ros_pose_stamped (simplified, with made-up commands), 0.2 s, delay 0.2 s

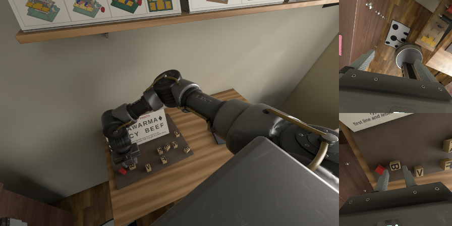R 469 -62 66, 0 0 -100, -19 -98 0, 38. L 399 346 203, 0 0 -100, 0 -100 0, 110. Base. Head -35 47. Camera 116 -44 744, 56 -39 -73, -57 -82 0
right_pose: {position: {x: 0.4687, y: -0.0615, z: 0.0656}, orientation: {x: 0.995, y: -0.095, z: -0.001, w: 0.000}}
right_gripper: {position: 0.0379}
left_pose: {position: {x: 0.3993, y: 0.3461, z: 0.2032}, orientation: {x: 1.000, y: 0.000, z: 0.000, w: 0.000}}
left_gripper: {position: 0.1100}
base: {forward: 0.0000, left: 0.0000, turn_left: 0.000}
head: {pan: -0.609, tilt: 0.823}

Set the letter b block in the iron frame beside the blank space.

right_pose: {position: {x: 0.4689, y: -0.0603, z: 0.0563}, orientation: {x: 0.996, y: -0.089, z: -0.001, w: -0.002}}
left_pose: {position: {x: 0.3991, y: 0.3453, z: 0.2035}, orientation: {x: 1.000, y: 0.000, z: 0.000, w: 0.000}}
base: {forward: 0.0000, left: -0.0001, turn_left: 0.000}
